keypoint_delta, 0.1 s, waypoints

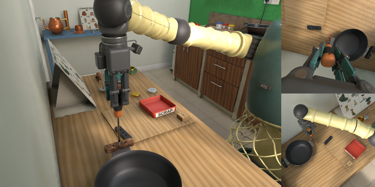R -65 280 517, 0 100 1, 40 1 -92, 31. Base. Camera 531, 0 46 89, 100 0 0

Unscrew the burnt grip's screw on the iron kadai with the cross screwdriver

R499502499514501472489500528 B500500500
